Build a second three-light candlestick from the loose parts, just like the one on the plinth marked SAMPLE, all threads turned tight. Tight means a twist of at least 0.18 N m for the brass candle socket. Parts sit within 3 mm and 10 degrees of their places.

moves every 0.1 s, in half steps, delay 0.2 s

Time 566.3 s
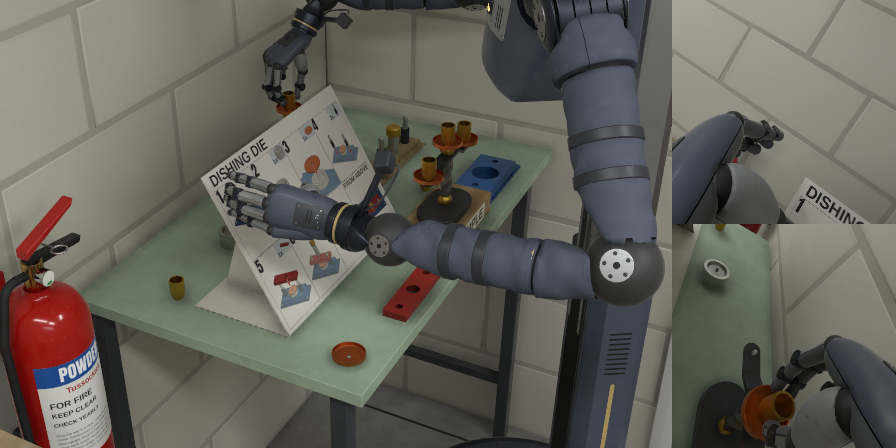C531 R469705724500600501422500438023t515526624i524564625m507564625r491540566l479539559e564650731 L471673568458519589588532535096t515512623i521394624m504394625r487393622l472396602e583665499

R502500500500566500500t501509498i499496499m500497499r500500498l500501498e543516490
R502500500500586500500t501512497i499495498m499495498r500500497l501500497
R500500500500594500500l501501497e536544462
R498500498500596500500t502510498i499494499m500494498r500500497l501501497
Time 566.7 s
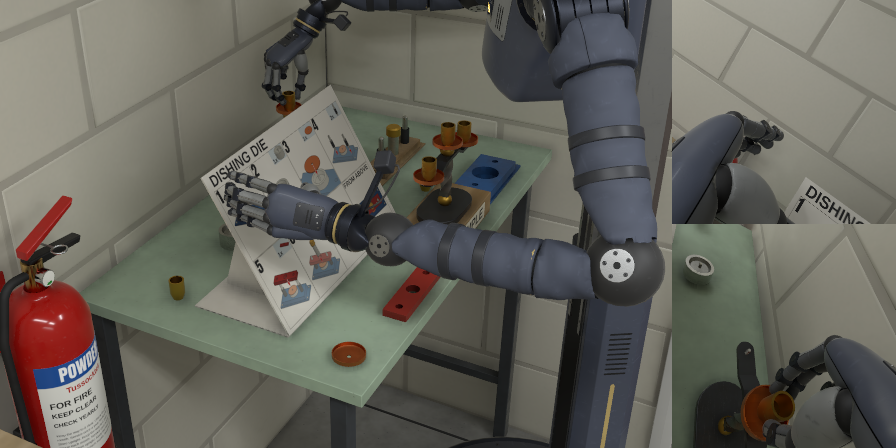C531 R469705724500600500410501457021t515527624i524563625m507564625r491540566l479539559e568651731 L471673568458518589588532535096t515512623i521394624m504394625r487393622l472396602e583665499

R498498500500600502500i499494499r500500497
R498498500502602502500l500500498
R498500500502604500500r499500497l500500498
R498500498500606498500
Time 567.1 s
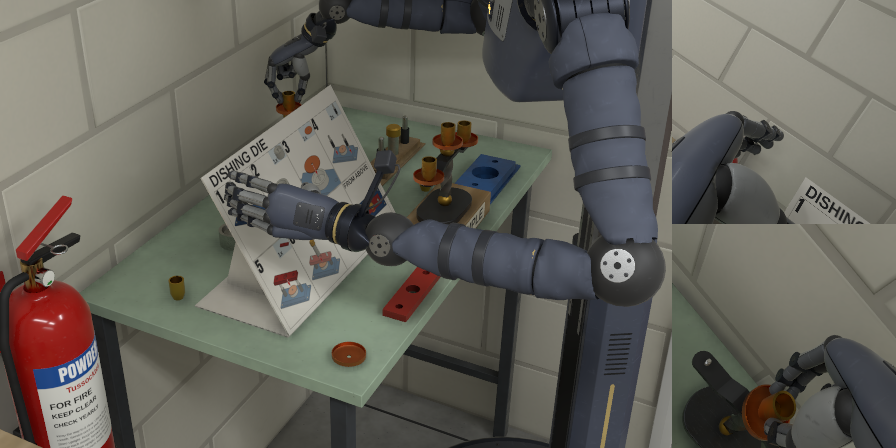C531 R469705724500600500403500526019t514528624i524563625m506563625r491540562l479540555e573663720 L471672568458518589588532535096t515512623i521394624m504394625r487393622l472396602e583665499

R498498498500606498500t502511497r500501497l500501498
R498500498502604498500
R498500498502604498500
R498498498502600498500t502509498i499496499m500496499
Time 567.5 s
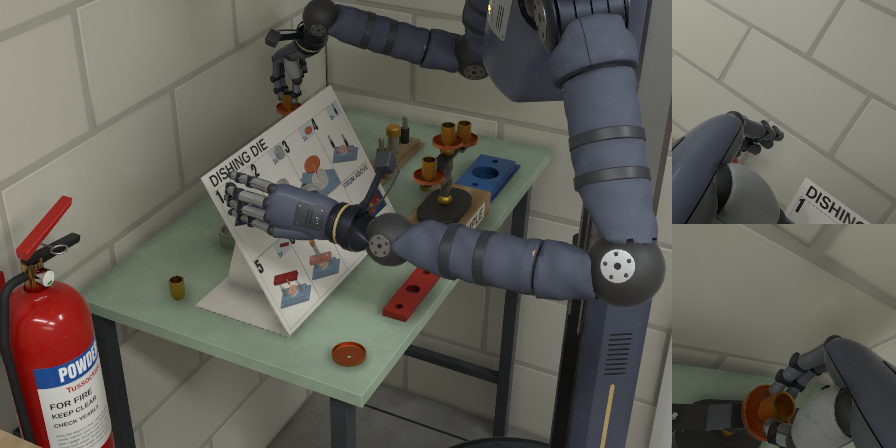C531 R469705724499600499450500586019t514528624i524562625m507563625r490540559l479540553e561676700 L471672568458518589588532535096t515512623i521394624m504394625r487393622l472396602e583665499

R498498498500572498500t501503500i500499500m500499500
R498498498500542498500t500499500i500501500m500501500r500500501
R500500498500520498500t501498500i500502500m500502499
R500500498t501497500i500504500m500503499
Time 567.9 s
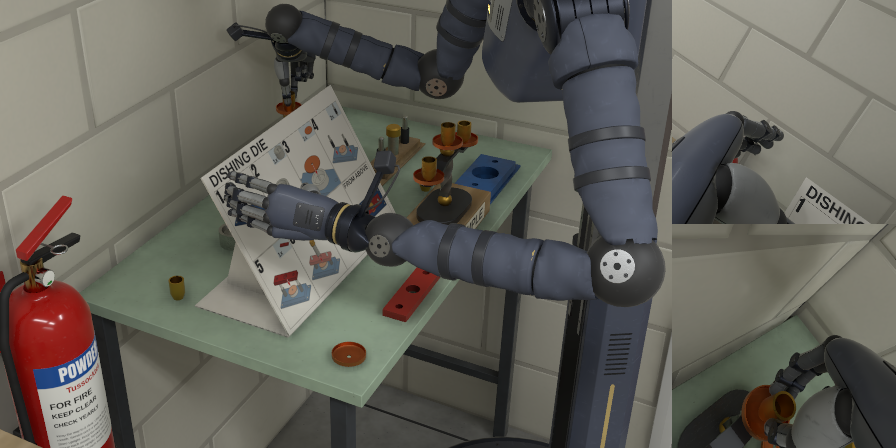C531 R469705724499600500515500599020t514528624i524563626m507563626r491541558l479541552e543678686 L471673568458518589588532535096t515512623i521394624m504394625r487393622l472396602e583665499

Rt501496500i500504500m500503500
Rt500497500m500503500
R500500500500498500500t500499500i500503500m500503500r500500502l500499502
R500500500500488500500r500499504l501498503
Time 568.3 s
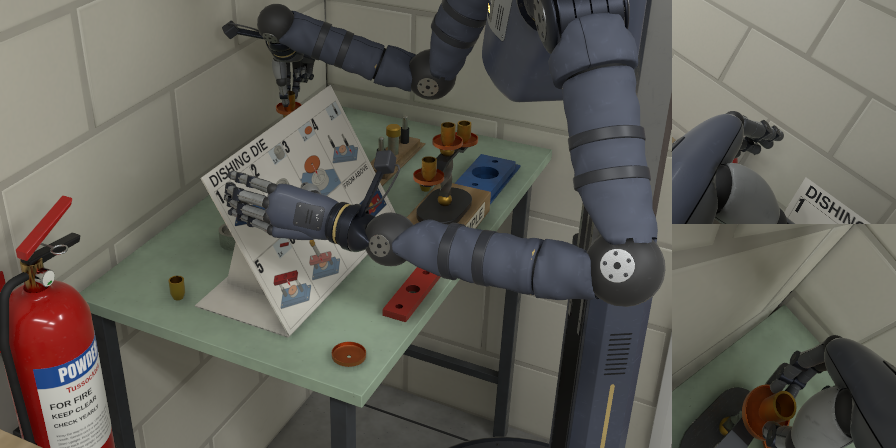C531 R469705724500600500524500597027t514525624i524566626m507567625r491540558l479541552e540678685 L471673568458518589588532535096t515512623i521394624m504394625r487393622l472396602e583665499

R500500500500472500500l500499505e528504521
R502500502500442500500
R502500502500412500500t501500500r499500502l500499503
R502500500500398500500r499500502l500500502
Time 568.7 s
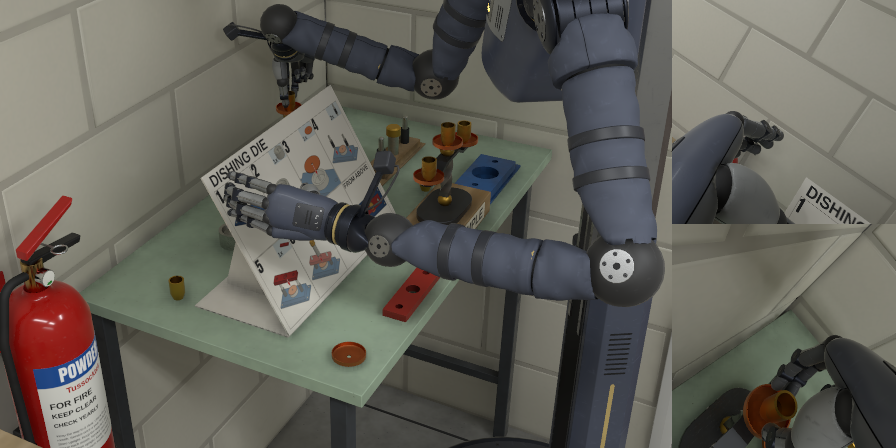C531 R469705724500600500514500599031t514523624i524569626m507570625r491540562l479539555e543678687 L471673568458518589588532535096t515512623i521394624m504394625r487393622l472396602e583665499

R500498500500396500500l500500502e590476579
R500498500498396500500r500500502
R500500500498394500500
R500500500498394502500r500501501
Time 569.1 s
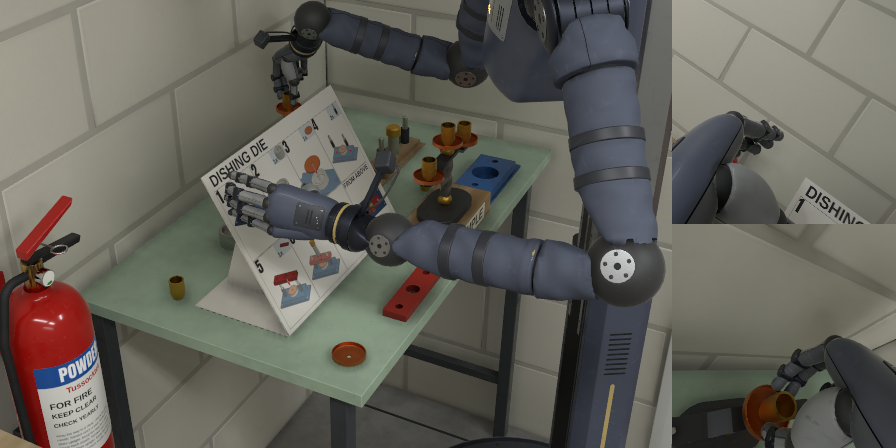C531 R469705724501600501447500585031t515523624i524569626m507570625r490539564l479539559e561676700 L471672568458518589588532535096t515512623i521394624m504394625r487393622l472396602e583665499

R500498500498396502500r500501501
R500498500498400502500
R500498502498404500500
R498498502498406500500e473436555
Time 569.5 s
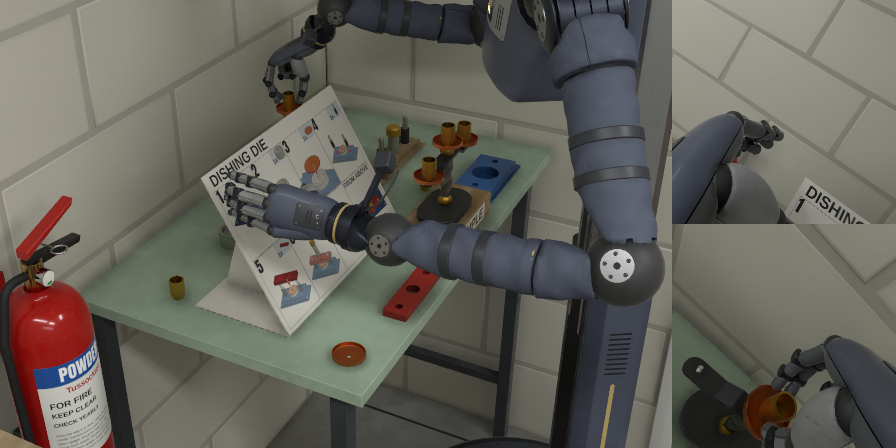C531 R469705724501600501403501523031t515523624i524569626m507570625r490540566l478539559e573663720 L471672568458518589588532535096t515512623i521394624m504394625r487393622l472396602e583665499

R498498502498406500500t500501500i500498499
R498498500498422502500t500509500i500494499m500496500
R498496502498450502500t500510500i500495500
R500498500t500501500m500496500
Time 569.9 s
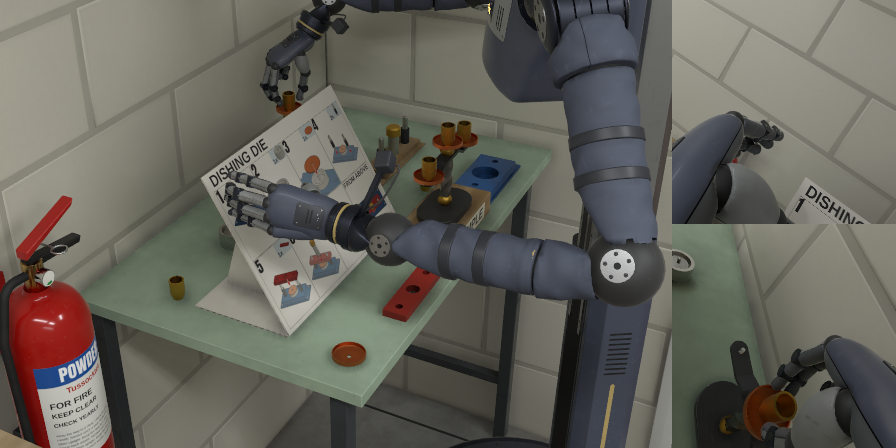C531 R470705724501600501411501454030t515524624i524569625m507570625r490540566l479539559e568649732 L471673568458518589588532535096t515512623i521394624m504394625r487393622l472396602e583665499

R500498500498508500500t499498499i500496500m500496500
R498500498498542500500i500501500m500496500e527510493
R500502498500572500500i500501500m500495500e544536475
R502500500500588500500t500506499i499498499m499500499e546550461
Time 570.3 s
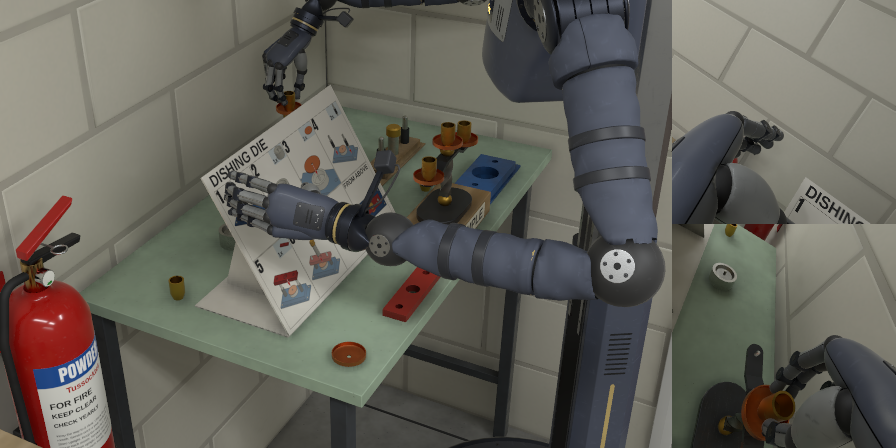C531 R469704724500600500422500438023t515526625i524564626m507565625r490540566l479539559e564648733 L471672568458518589588532535096t515512623i521394624m504394625r487393622l472396602e583665499

R502498500500594500500t501511499i499495499m499499499r500500497l500500498
R500498500500598500500t501513498i499493499m499496498l501500497e514566436
R498500500502602500500i499494499m500494498r500500497
R498500500502604500500i499493498m500493497r500500497l501501497
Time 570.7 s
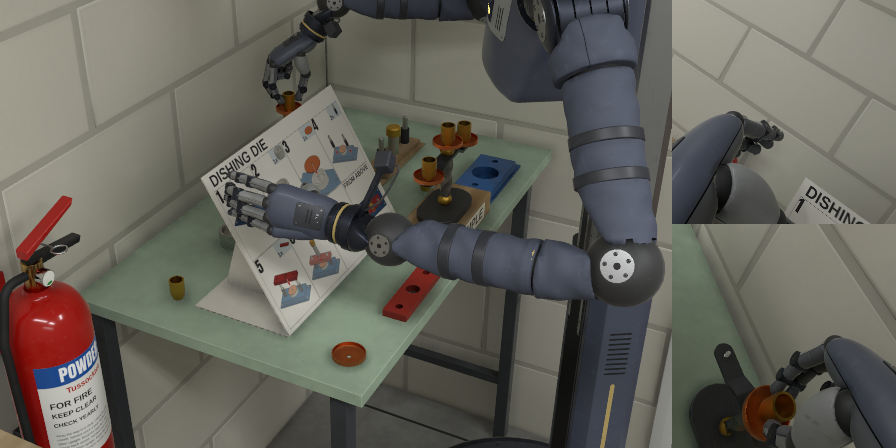C531 R469705724500600500400500493021t514527624i524563625m506565625r490540565l478539559e573657726 L471672568458518589588532535096t515512623i521394624m504394625r487393622l472396602e583665499

R498500500502604500500t503510498r500500497
R498500500502606500500r500500497l500500498
R500500500502606500500t503511497m500494498r500500497l500500498
R500500500502606498500
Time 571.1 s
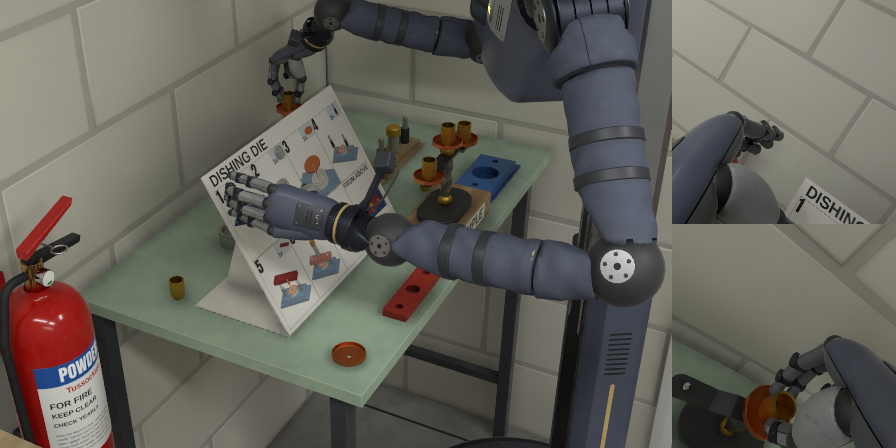C531 R469705724500600499423500563019t513528624i524562625m506563625r490540561l479540555e568672708 L471673568458518589588532535096t515512623i521394624m504394625r487393622l472396602e583665499

R500500500500604498500r500501497l500501498
R500500500500596498500t503507498i499496499m500497499r500501499l500500499
R500498498502568498500t501502500i500499500m500499500r500500501l500500501e432492467
R500498498502538498500t501499500i500501500m500501500
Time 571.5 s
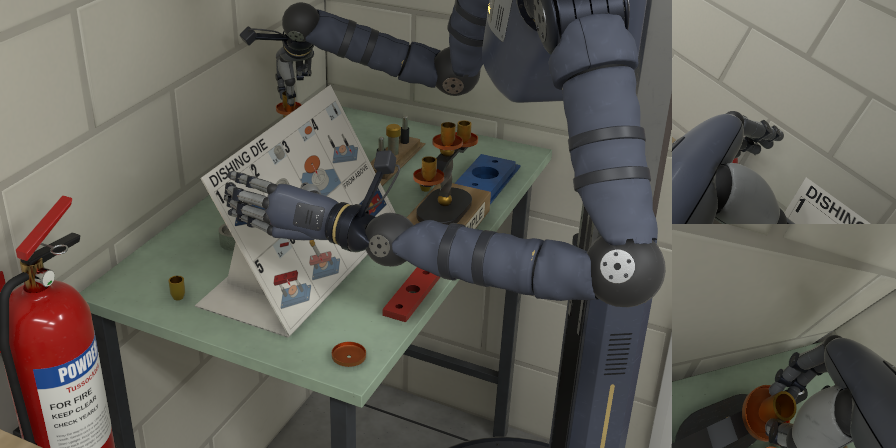C531 R469705724499600500489500599019t512528624i524562625m506563625r490540558l479540553e550679690 L471673568458518589588532535096t515512623i521394624m504394625r487393622l472396602e583665499

R502500500500516498500t501498500i500503500m500501499
Rt501497500i500504500m500502499
Rt501496500i500504500m500503500
Rt500497500
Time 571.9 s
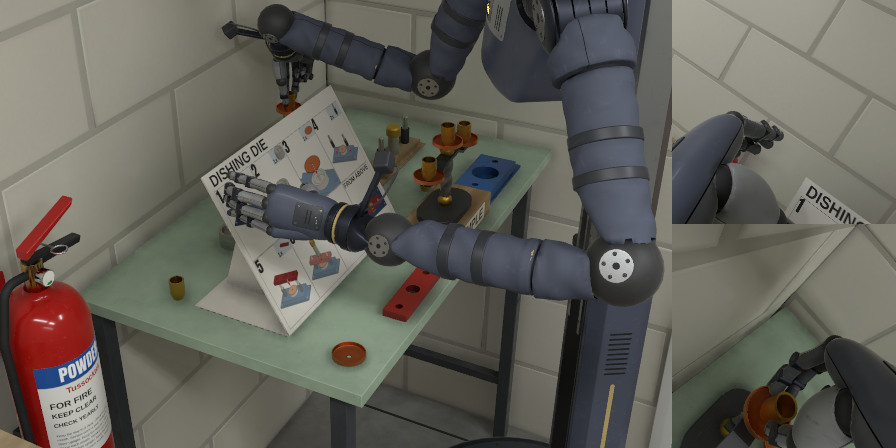C531 R469705724500600500523500597023t513527624i524564625m506566625r490540559l478540554e540678685 L471673568458519589588532535096t515512623i521394624m504394625r487393622l472396602e583665499

R498500500500496500500t501498500i500504500m500503500r500500502l500500502
R500500500500486500500m500502500r500500504l500500503
R500500500500470500500m500502500l500500503
R502500500500442500500t501500500r500500504
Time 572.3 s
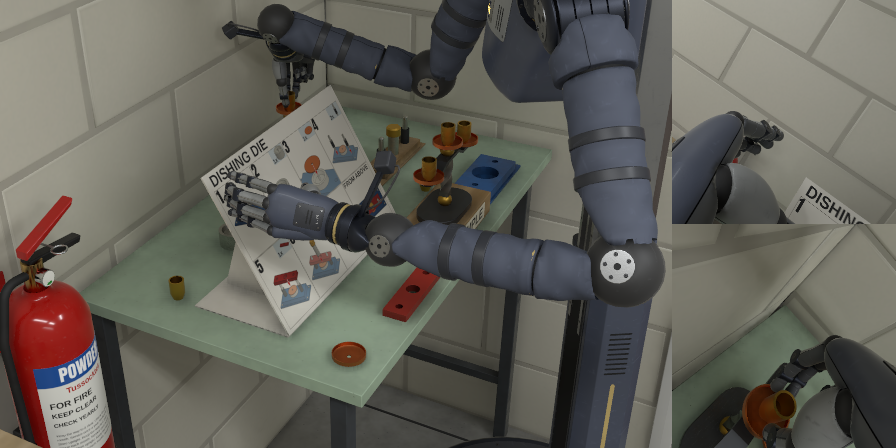C531 R469705724500600500522500598030t513523624i524568625m507569625r490540560l478540554e540678685 L471673568458518589588532535096t515512623i521394624m504394625r487393622l472396602e583665499

R502498500500420500500i499501500r500500502l500500502
R502498500500410500500r500500502e583494562
R500500500500410500500t501501500i500499500r500500502l501499502
R500500500498410500500t501509498i500495499m500496499r499500500l501499501
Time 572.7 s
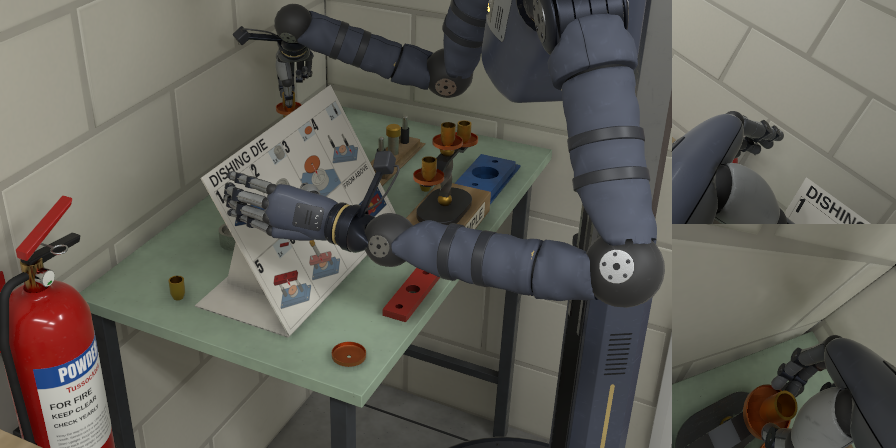C531 R469705724500600500483500599032t515523624i524570625m507571625r490540564l478540557e551679691 L471673568458518589588532535096t515512623i521394624m504394625r487393622l472396602e583665499

R500498500498420502500t500501500i500499500m500499500r500500501l501499501
R500498500498454502500t501510498i499495499m500495499r500500499l500500499
R500498500500484502500t501518495i499491498m499492498r500500497l500500497
Rt502522493i499490497m499490496l501500497
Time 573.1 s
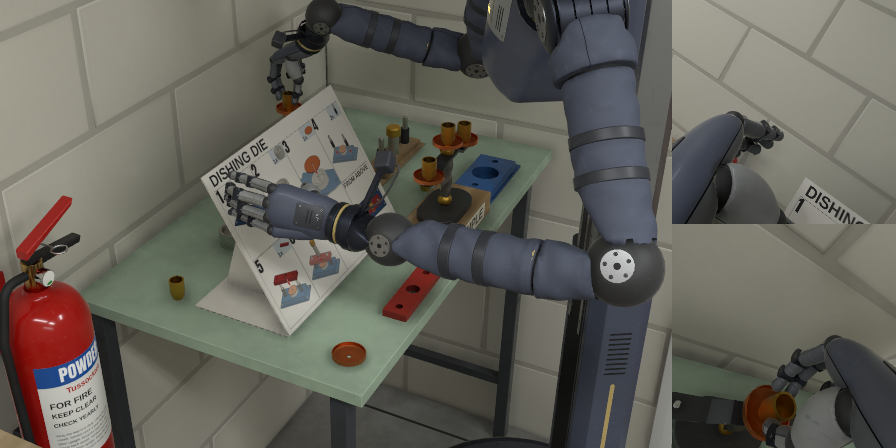C531 R469705724501600500427500569026t516527623i524567625m507568624r490540566l479539559e566674705 L471672568458518589588532535096t515512623i521394624m504394625r487393622l472396602e583665499

Rt501516495i499494498m500494498r500500497l501501497
Rt503526489i499489496m500489495r500500497l501501498
R498502504t503527489l500500498
R498508504t503529488i498487496m499487495r500500497l500500498
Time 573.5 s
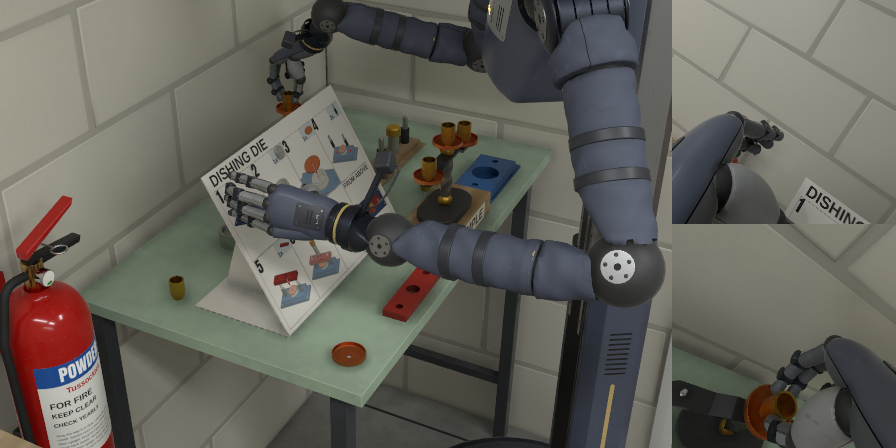C531 R469705724500600501423499563019t515530623i523564624m506565624r490540563l479539556e568673707 L471673568458518589588532535096t515512623i521394624m504394625r487393622l472396602e583665499

R498514504500514500500l500500498
R498514504500556498500r500501497l500501498e463524453
R498514504498596498500m500487495l500501498e430534425
R498514504498612498500e409528415
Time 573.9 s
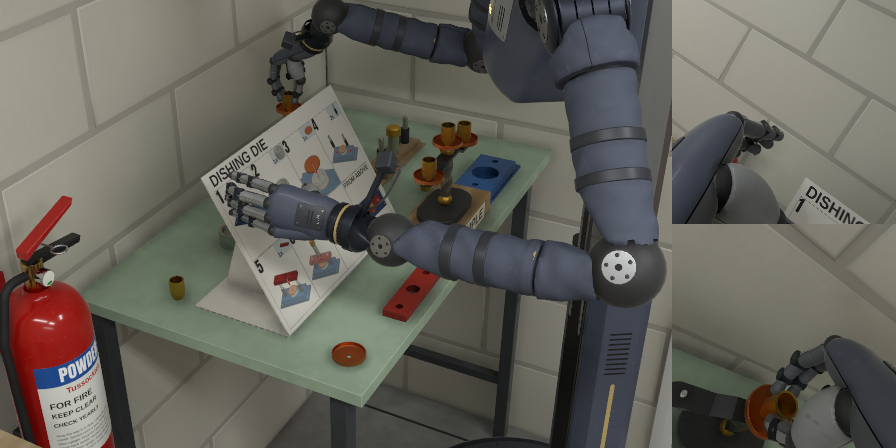C531 R469705724499600501425499566017t516531623i523563624m505565623r490540559l479540553e567674705 L472672568458518589588532535096t515512623i521394624m504394625r487393622l472396602e583665499

R500512504500610498500r500501499l500501499e402514421
R502510504500598498500e409500437
R502510502500576498500t506519494i499493498m500491497
R504510502500542498500t503504499i500499499m500497499
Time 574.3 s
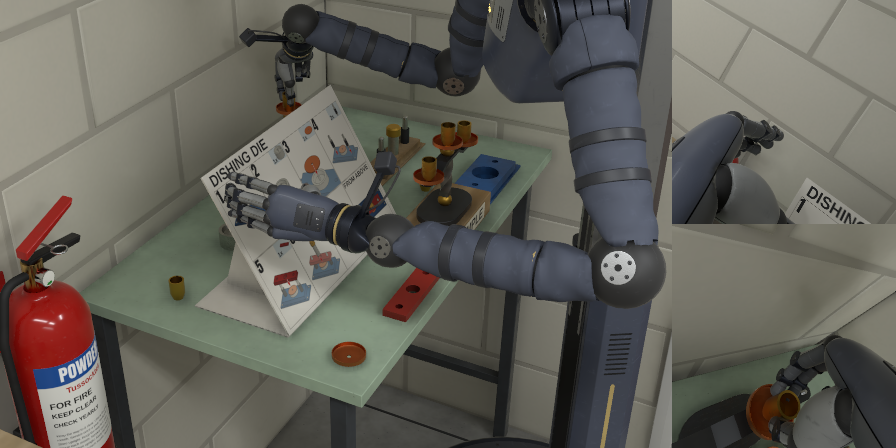C531 R469705724499600500488500599017t511531623i523562624m506565624r490541557l478541551e550679690 L471673567458518589588532535096t515512623i521394624m504394625r487393622l472396602e583665499

Rt503498500i500502500m499500500r500499500l500499500
Rt503497500i499503500m500501499
R504506500500502498500t502497500i499503500m500503500
Ri500502500m500503500
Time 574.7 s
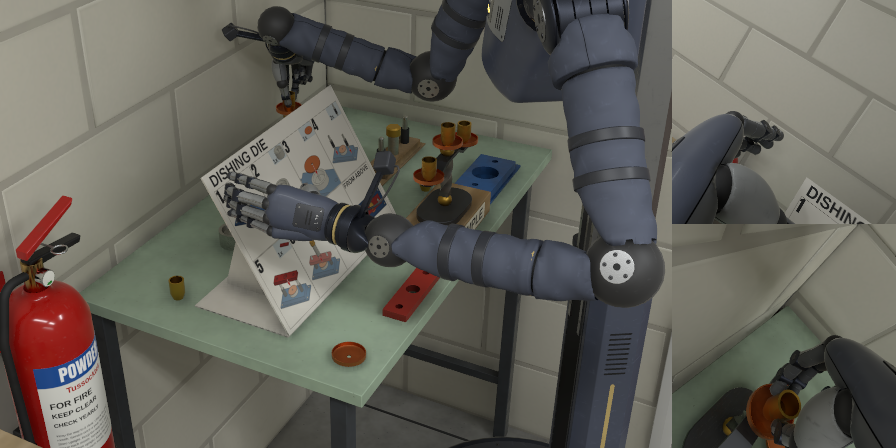C531 R469706724499600500523500597020t509530623i524563624m506566624r490541557l478542551e541678684 L471673568458518589588532535096t515512623i521394624m504394625r487393622l472396602e583665499

R500498498t501499500i500502500m500501500
R500492500m500499500
R500490500t502497501i500501501m500500501r500499502l500500501
R500492502t503497501i500502501m500501501r500501505l501499505
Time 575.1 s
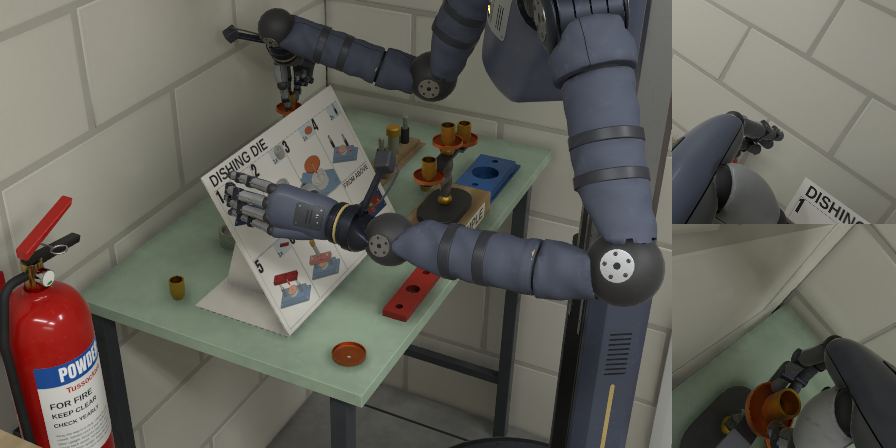C531 R469706724500600500523500597026t511527623i523566624m506569624r491540557l478541551e541678684 L471673568458518589588532535096t515512623i521394624m504394625r487393622l472396602e583665499

Rt503497501i500503501r500500505l500500504
R500500500t502498501m501501501r500499504l500499503
Rm501501501r500499503l500500502
R500500498500496500500
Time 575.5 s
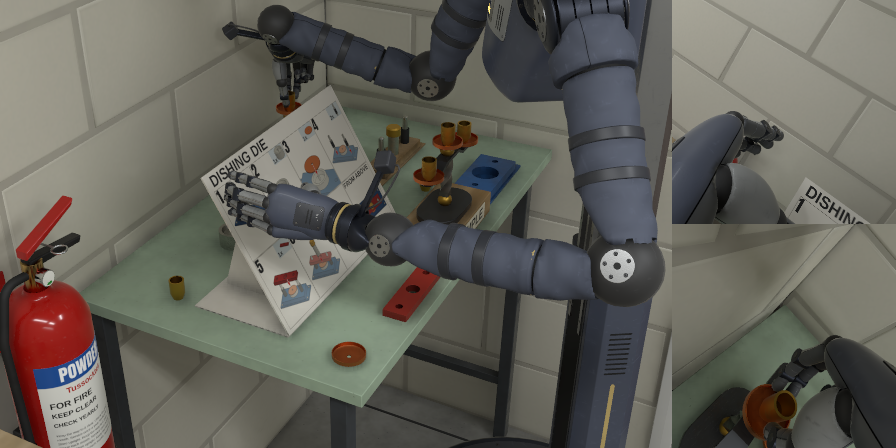C531 R469705724500600500523500597030t514524623i523569625m506569625r491541561l478540555e540678684 L471672568458518589588532535096t515512623i521394624m504394625r487393622l472396602e583665499

R500498500500486500500r499501503l501499503
R500498500500470500500l501499503
R500498502500442500500l500500502
R500498502500420500500l500500501
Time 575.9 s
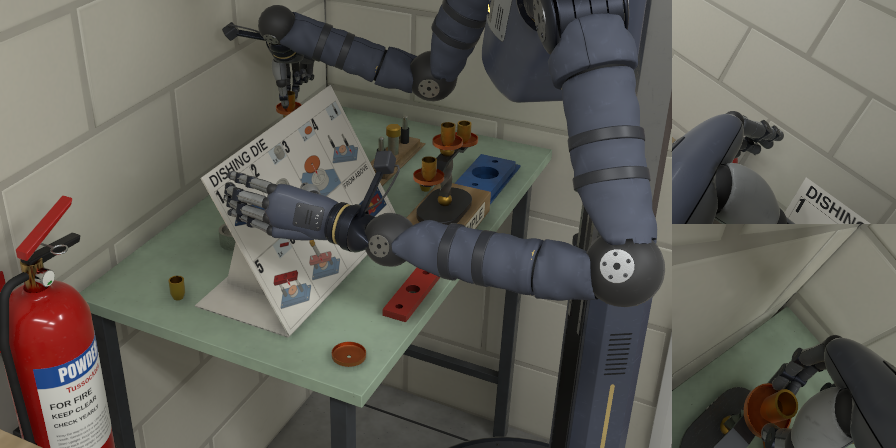C531 R469705724500600500519500598032t514523624i523570625m507570626r490540564l478540557e541678684 L471673568458518589588532535096t515512623i521394624m504394625r487393622l472396602e583665499

R502500502500410500500e583494564
R502500500498410500500t501501500m500499499
R500500500498410500500t501509499i500497500m499495499r500500499l500500499
R500498500500420502500t500501500i501500500m500499500r501500500l501500500
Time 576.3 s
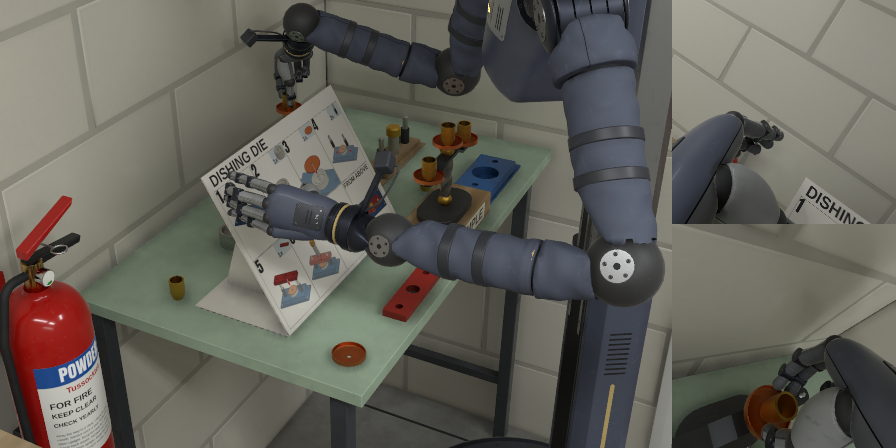C531 R469705724501600501467500594032t514523624i523570625m507570626r490540566l479539560e555679694 L471673568458518589588532535096t515512623i521394624m504394625r487393622l472396602e583665499

R500498500500454502500t501510498i500496499m500495499r500500499l500500499
Rt500498500i500499500m500501500
R498500500498498502500r500500501l500500501
Ri500498501m500496501r500500501
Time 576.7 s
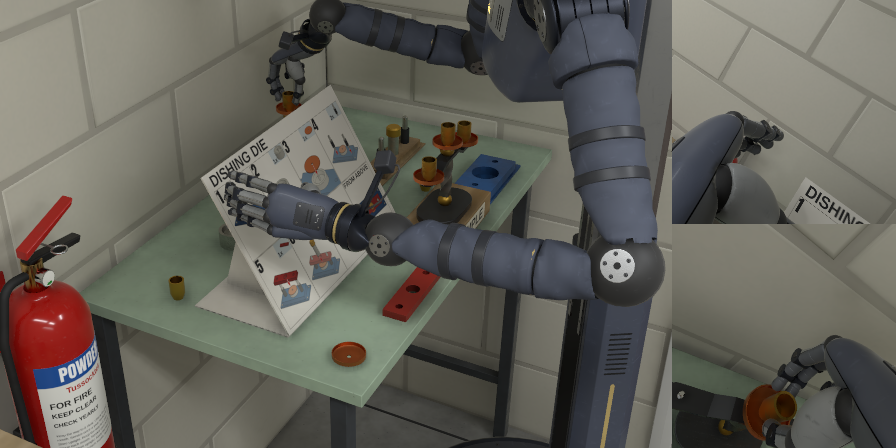C531 R469705724500600501424500565026t515527624i524568625m506567625r490540566l479539559e567674706 L471672568458518589588532535096t515512623i521394624m504394625r487393622l472396602e583665499

Ri500497500m500496500
Rt500499500i500496500m500495500
Ri500495500m500499500
hold
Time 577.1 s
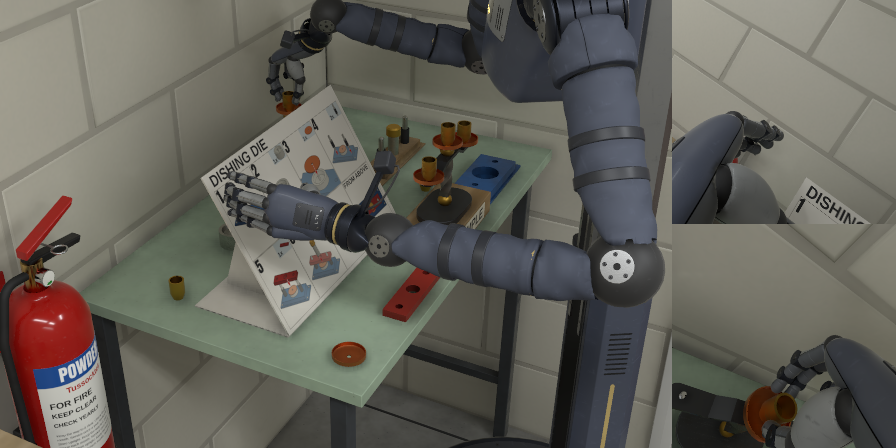C531 R469705724500600500423500564025t515525624i523566625m506565625r490540566l479539560e567674706 L471673568458518589588532535096t515512623i521394624m504394625r487393622l472396602e583665499

Ri500495500
Rt500507499i500496499m500496499r500500499l500500499
Rt501517496i499492497m500491496r500500497l501500497
R502502500t501515496i499493497
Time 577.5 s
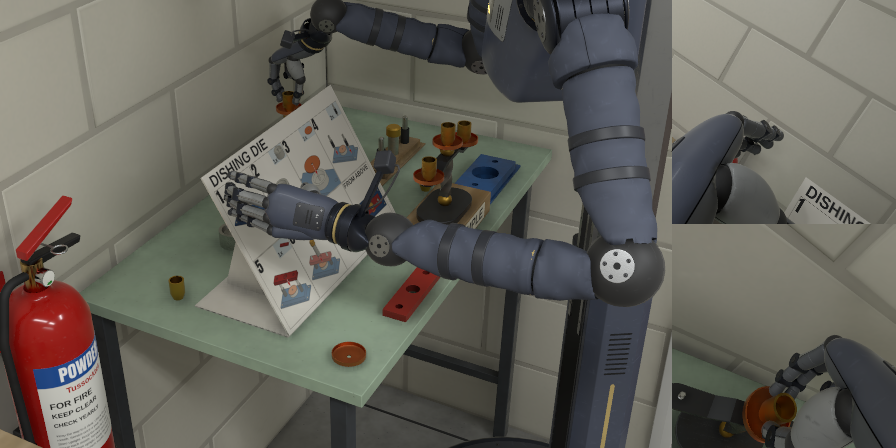C531 R469705724499600500423499564023t515525624i524562626m506564626r490540566l479539560e567674706 L471673568458518589588532535096t515512623i521394624m504394625r487393622l472396602e583665499

R502508500t501517495i498492497m499491496r500500497l501501497
R502514500500514500500t502520494i498491497m499489496r500500497l501500497
R502514500500554498500t502523492i498490496m499488495r500500497e465524455
R502512502500594498500t503526491i498488495m499486494r500500497l500500498e430532427
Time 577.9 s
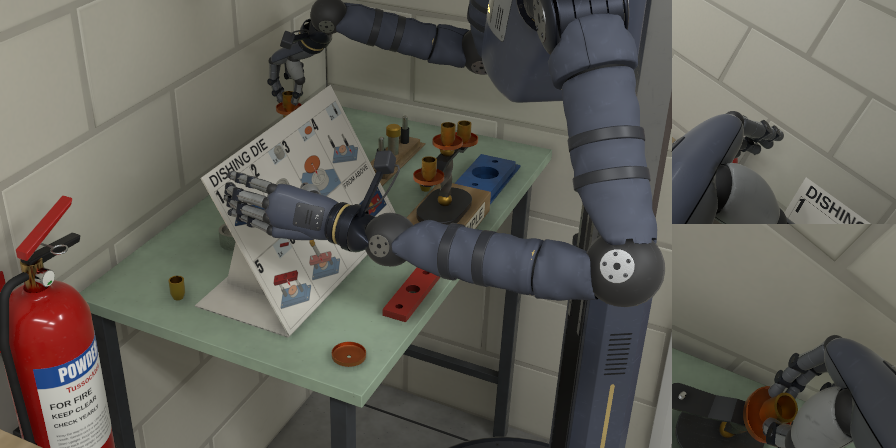C531 R469705724499600500423499564018t515528624i524560625m506562625r490540563l479539557e567674705 L471673568458518589588532535096t515512623i521394624m504394625r487393622l472396602e583665499

R502512502500612498500t505529489i497487495m499484493r500500497l500500498e409526415
R500508500500610498500i497487495l500500498e401512419
R502508500500596498500t511529489m500483492r500501498l500501498e409500437
R504508500500574498500t509519494i499492497m500488495e429494457
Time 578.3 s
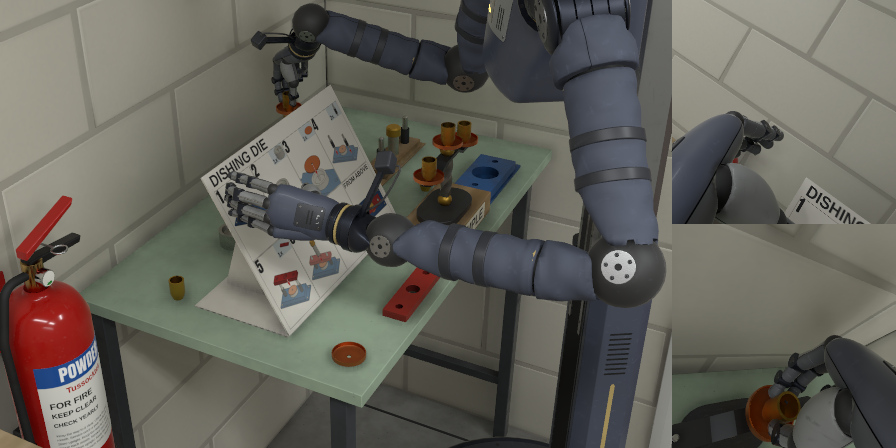C531 R469706724499600500470499595017t509529623i524559624m505563625r490540560l479540554e555679693 L471673568458518589588532535096t515512623i521394624m504394625r487393622l472396602e583665499

R506506497500542498500t504504500i500499500m500496499r500500501l500500501
Rt503498501i500502501m499500500
Rt500497500i500504501m499501500
Rt500496500i500505500m499502500
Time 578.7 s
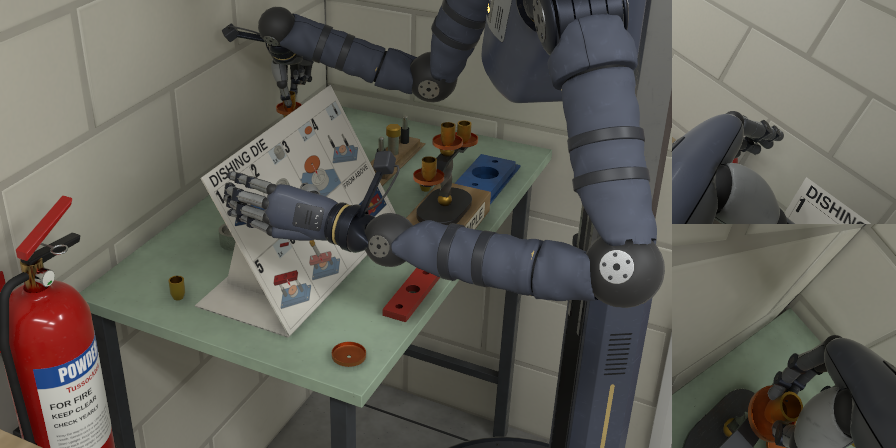C531 R468706724499600501522499598017t508529623i524557624m506565626r490540558l479540552e540678683 L471673568458518589588532535096t515512623i521394624m504394625r487393622l472396602e583665499

Rt501495500i500508500m500504499r500500501l500500501
Rt503497501i500509500m500504499r500500503l500500502
Rt505498501i499508501r500501503
Ri499504500m501501500r500501503l500500502
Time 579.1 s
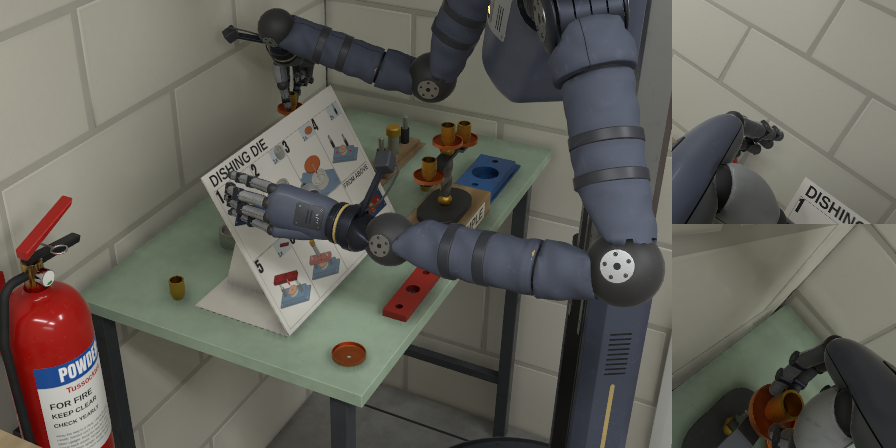C531 R469707724500600500523500597026t509525623i524564625m505568626r491540560l479540554e540678683 L471673568458518589588532535096t515512623i521394624m504394625r487393622l472396602e583665499

R500494502t503500500i500501500r499501503l500500502
R500490502t502500500r500500502
Rr500500502l500500502
R500496500r500500502
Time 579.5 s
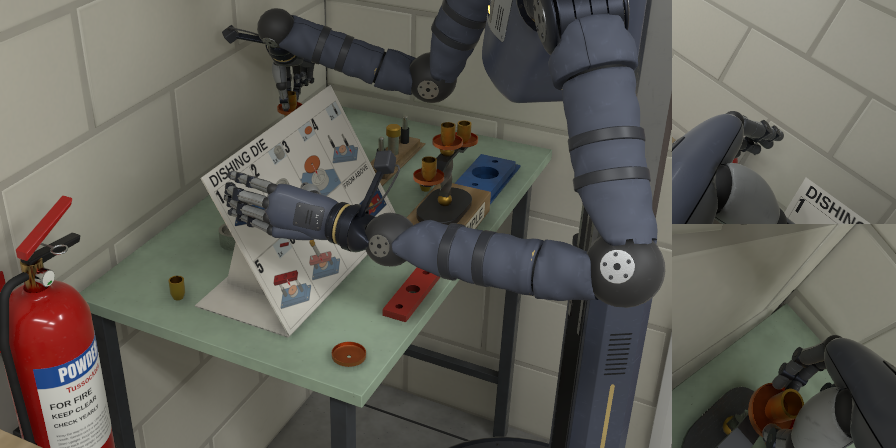C531 R469706724500600500523500597033t513523624i524571625m506571625r490541563l478540556e540678683 L471672568458518589588532535096t515512623i521394624m504394625r487393622l472396602e583665499

hold
Rl501500501
R502500500500498500500
R504498500500486500500
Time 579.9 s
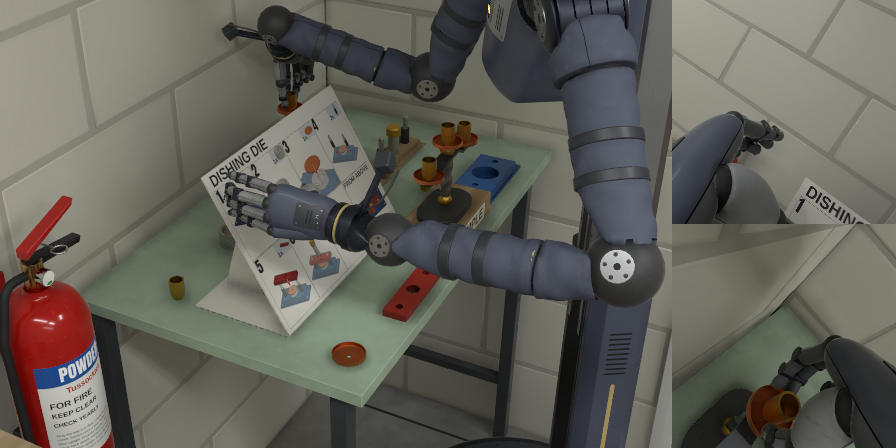C531 R469705724500600500523500597033t515523624i524571625m507571625r490541566l478540558e540678683 L471673568458518589588532535096t515512623i521394624m504394625r487393622l472396602e583665499

R506496501500468500500l500499501
R504498502500442500500
R502500500500420500500
R502500500500412500500e583494562
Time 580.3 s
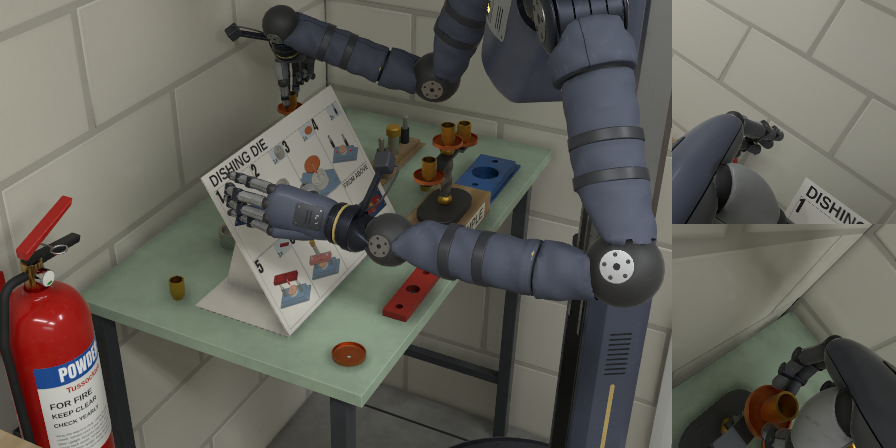C531 R470705724500600501512499599033t515523624i524571625m507571625r490541566l479539559e544679685 L471673568458518589588532535096t515512623i521394624m504394625r487393622l472396602e583665499

R502500500498410500500t500503500i500497500m500497500
R500500500498408500500t501505499i499498500r500500499l500500499
R500498500500420502500t500499500i500501500m500499500r500499500l500501500
R500498500500454502500t500504500i499498500m500498500
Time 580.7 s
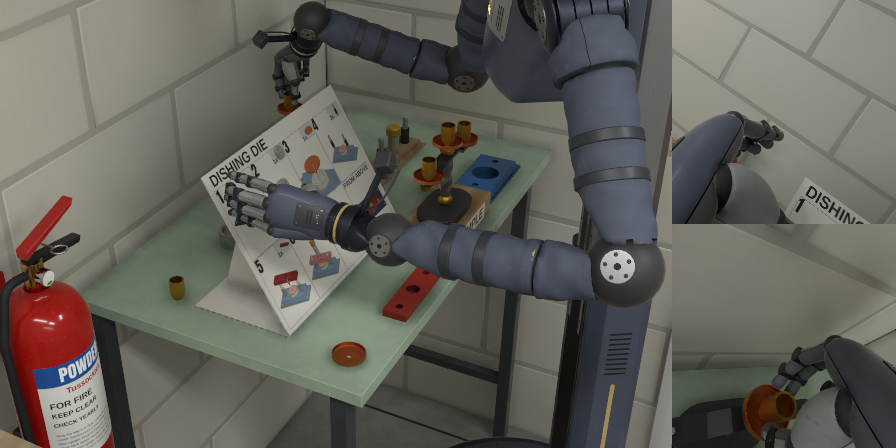C531 R470705724501600500452500588032t515523624i524570625m507570625r490541566l479539560e560678697 L471672568458518589588532535096t515512623i521394624m504394625r487393622l472396602e583665499

Rt501515497i499493499m499493498r500500498l501501498
R498500500t502526492i499487497m499488496r500500497
Rt502521493r500500497l501500497
Rt503528489i499489497m500488495r500500497l500500498
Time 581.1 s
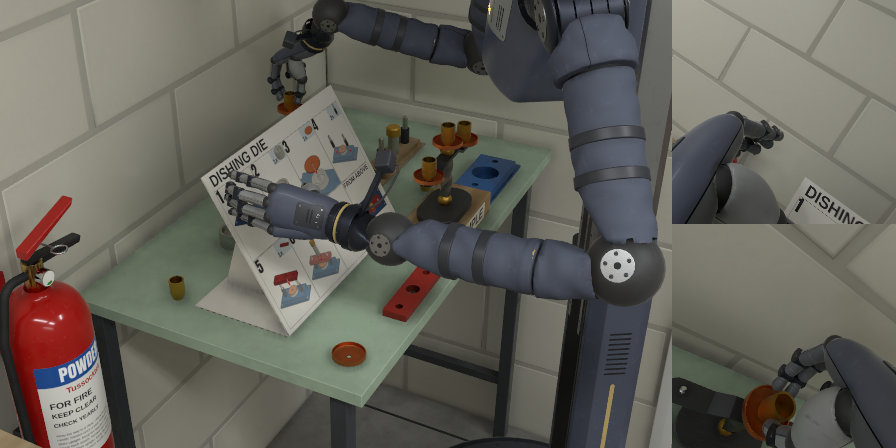C531 R470705724500600501423500563023t515528624i523567625m506566625r490540566l479540559e568674705 L471672568458518589588532535096t515512623i521394624m504394625r487393622l472396602e583665499

R498500502r500500497l500500498
R498508502t504530488i498487496m500486495r500500497l500500498
R496514502500514500500r500500497l500501498
R498514502498556500500i498487496l500501498
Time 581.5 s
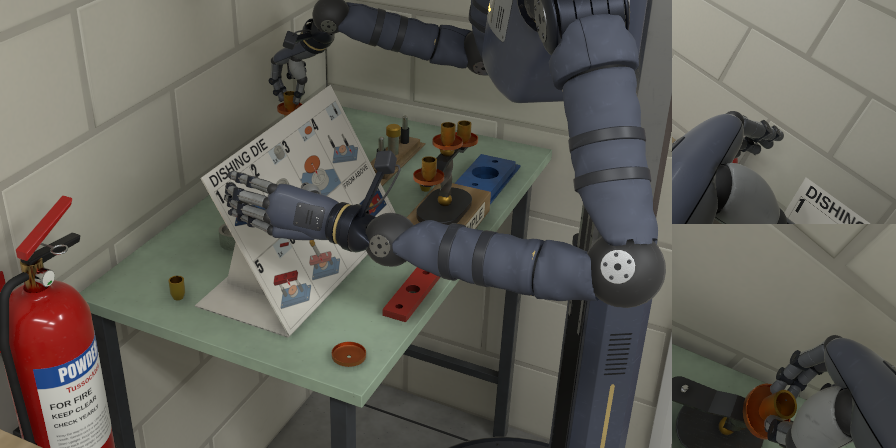C531 R470705724500600501423500564018t515531623i524564624m506564624r490540562l479540556e568674705 L471672568458518589588532535096t515512623i521394624m504394625r487393622l472396602e583665499

R498514502498594498500t504531487m499486494r500501497l500501498e430532423
R496514504500612498500e407524417
R498512504500612498500t511530488m499484493l500501498e402512423
R502510504500598498500t516530488i498491497r500501499
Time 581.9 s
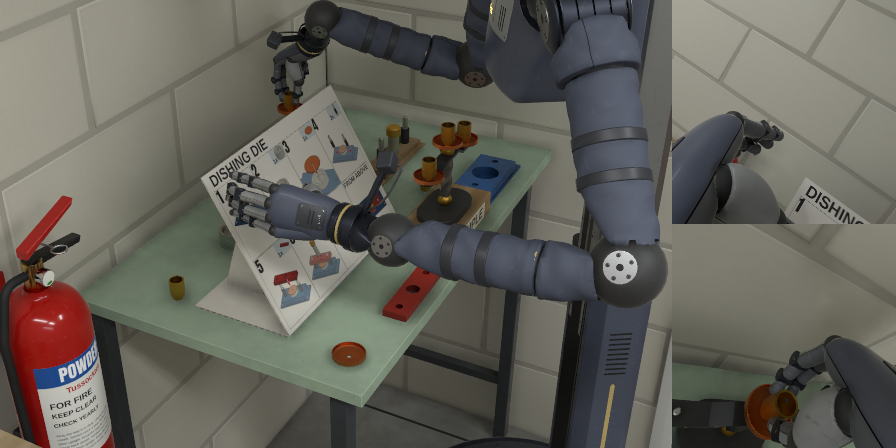C531 R470705724499600500450500587017t510531623i524562624m507565625r490540559l478541553e561678696 L472672568458518589588532535096t515512623i521394624m504394625r487393622l472396602e583665499

R502508502500574498500t513519494i498494498m499489496 L501498506
R500508500500542498500t504504500i499497499m499499500r500500501l500499501
Rt500497501i500498499m500505501r500499501 L498500500
Rt500495501i500499499m501506501
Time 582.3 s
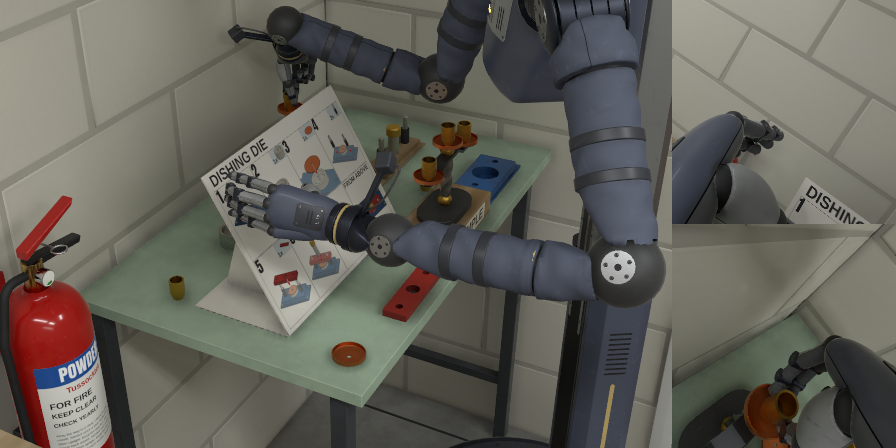C531 R470706724499600500517500599013t504534621i525563625m506562624r490541557l478542551e543679683 L471672568458518589588532535096t515512623i521394624m504394625r487393622l472396602e583665499

Rt501495500i500501499m501506500
Rt502493500i500504500m500506500r500500501l500500501
Rt507493501i499507501m500503500r500500503l501498502
Rt508495502r500499504l501498503
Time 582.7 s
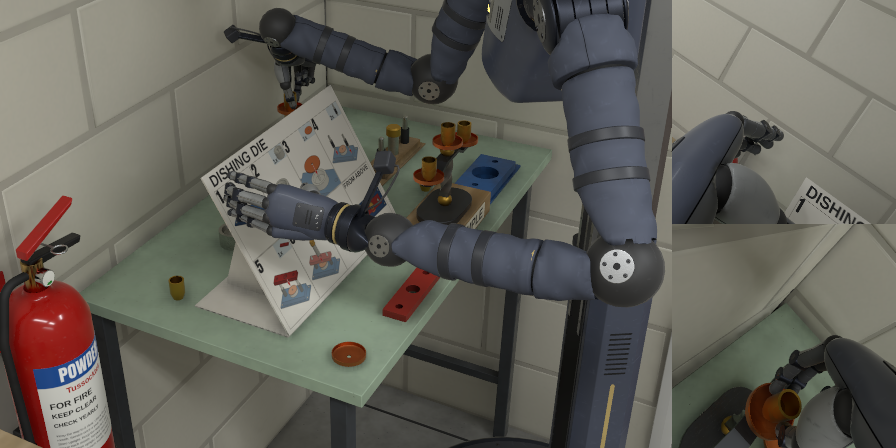C531 R470707724500600500523500597021t503529622i525563624m506567625r491540558l478541552e541679682 L471673568458518589588532535096t515512623i521394624m504394625r487393622l472396602e583665499

R500498500t508498502l501498503
R500494500t505500501l501499503
R500490502r500500502l500500502
Rt502500500l500500502
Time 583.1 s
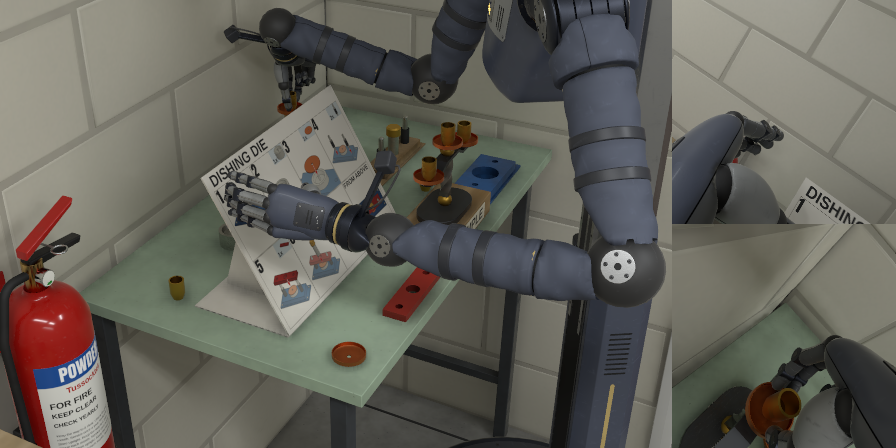C531 R470706724500600500523500597032t511522624i524570625m506571625r491539562l479539556e541679682 L471672568458518589588532535096t515512623i521394624m504394625r487393622l472396602e583665499

Rr500500502
Rl500500502
Rr500500502
R500500500500498500500i500501500l500501501
